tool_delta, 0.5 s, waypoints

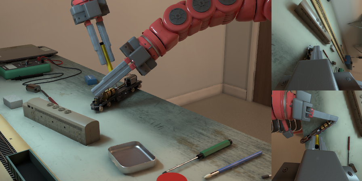R -75 190 803, 30 94 -14, -90 23 -36, 10. L -90 240 712, -77 57 -27, -61 -78 11, 0. Camera 1140, -1 32 95, 100 3 0

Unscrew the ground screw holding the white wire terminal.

R500501501499500488491 L500499501500499499500
